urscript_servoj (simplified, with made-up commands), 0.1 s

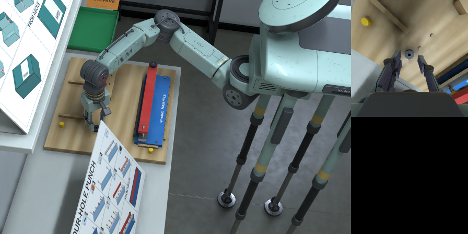R joints 35 104 -85 97 105 -94 112, 726 132 894, 0 0 -100, -76 -65 0, 41. Torso joints 597. Base. Camera 483 1234 2311, -2 -64 -77, -99 -9 10
servoj([0.6093, 1.8198, -1.4751, 1.6851, 1.8280, -1.6373, 1.9554])
rq_move(168)
set_torso([0.597])
set_base([0.000, 0.000, 0.0000])

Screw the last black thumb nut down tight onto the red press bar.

servoj([0.6147, 1.7874, -1.5004, 1.7075, 1.7942, -1.6118, 1.9652])
